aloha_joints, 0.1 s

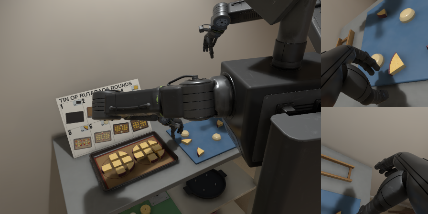R joints 123 12 -110 88 86 -69 77, 568 22 430, 0 0 -100, 100 0 0, 81, tips 13 -10 103, 18 89 104, 3 90 105, -11 90 102, -24 88 86. L joints 66 60 -105 107 48 -26 25, 460 198 76, 0 0 -100, -73 68 0, 37, tips 13 -15 105, 20 -64 105, 5 -64 105, -9 -34 55, -18 -33 50. Torso joints 864. Base. Camera -439 359 781, 85 -9 -51, -14 -99 -6
[1.154, 1.045, -1.825, 1.871, 0.837, -0.450, 0.445, 0.45, 0.013, -0.015, 0.105, 0.020, -0.064, 0.105, 0.005, -0.064, 0.105, -0.009, -0.034, 0.055, -0.018, -0.033, 0.050, 2.143, 0.217, -1.925, 1.540, 1.504, -1.201, 1.348, 1.00, 0.013, -0.010, 0.103, 0.018, 0.089, 0.104, 0.003, 0.090, 0.105, -0.011, 0.090, 0.102, -0.024, 0.088, 0.086, 0.864, 0.000, 0.000, 0.000]

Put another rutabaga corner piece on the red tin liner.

[1.231, 0.924, -1.924, 1.814, 1.014, -0.395, 0.217, 0.46, 0.013, -0.015, 0.105, 0.020, -0.063, 0.105, 0.005, -0.065, 0.105, -0.009, -0.034, 0.055, -0.018, -0.033, 0.049, 2.143, 0.218, -1.924, 1.541, 1.504, -1.201, 1.348, 1.00, 0.013, -0.010, 0.103, 0.018, 0.089, 0.104, 0.003, 0.090, 0.105, -0.011, 0.090, 0.102, -0.024, 0.088, 0.086, 0.864, 0.000, 0.000, 0.000]
